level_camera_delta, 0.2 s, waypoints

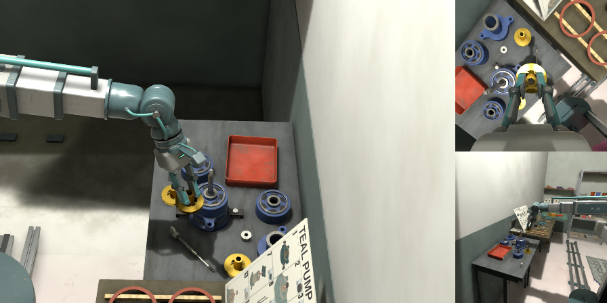R -42 1113 895, 29 92 -28, -71 0 -71, 19. Base. Camera 1252, 3 73 68, 100 -4 0

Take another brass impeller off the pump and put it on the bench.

R483552471500500500481
